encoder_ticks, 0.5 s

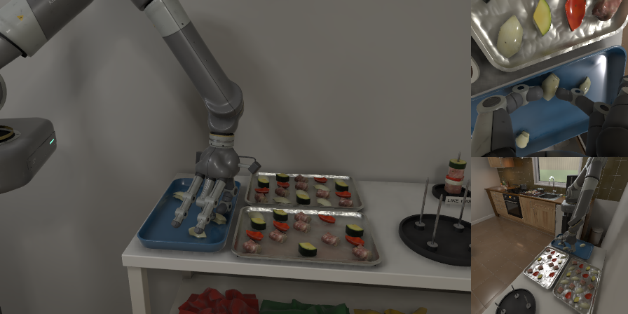R joints -30 46 -26 109 7 44 109, 535 32 16, -12 -15 -98, -59 -79 19, 21, tips 0 -23 158, 30 124 157, 0 21 160, -30 123 158. Torso joints 849. Base. Camera 455 -827 491, 14 93 -35, 99 -15 -1
1710,2570,1749,3289,2124,2549,3292,21,0,-23,158,30,124,157,0,21,160,-30,123,158,849,0,0,2048

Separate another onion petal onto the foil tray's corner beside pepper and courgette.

1709,2570,1749,3289,2124,2549,3293,5,0,-22,157,30,112,167,0,16,159,-30,116,163,849,0,0,2048
